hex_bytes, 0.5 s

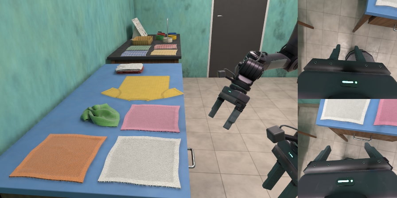R 241 408 707, -52 83 -21, -17 15 98, 110. L 267 411 369, -34 94 2, 6 0 100, 45. Base. Camera 1285, -2 41 91, 100 4 0

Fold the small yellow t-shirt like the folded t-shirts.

63EB7C6CF5D36E29210007FE7FC80080080080097D800800800
